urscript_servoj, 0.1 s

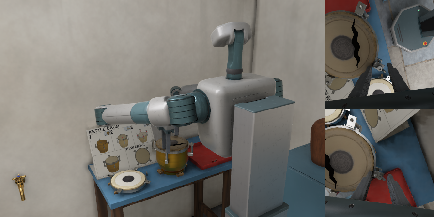R joints 79 23 -91 86 -100 84 8, 654 -91 203, 0 0 -100, 82 -57 0, 45. L joints 75 29 -92 119 -106 89 -9, 484 84 203, 0 1 -100, -99 15 0, 46. Torso joints 828. Base. Camera -806 794 950, 83 -45 -33, -48 -88 -3
servoj([1.3824, 0.3969, -1.5902, 1.4937, -1.7430, 1.4661, 0.1388]) # right
rq_move(164) # right
servoj([1.3131, 0.5054, -1.6030, 2.0712, -1.8496, 1.5484, -0.1494]) # left
rq_move(162) # left
set_torso([0.828])
set_base([0.000, 0.000, 0.0000])

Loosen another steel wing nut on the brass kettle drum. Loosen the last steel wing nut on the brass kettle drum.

servoj([1.3585, 0.3967, -1.5512, 1.4903, -1.7642, 1.4938, 0.7409]) # right
servoj([1.3568, 0.5037, -1.6541, 2.0737, -1.8334, 1.5042, -0.7460]) # left
set_base([0.000, 0.000, -0.0003])
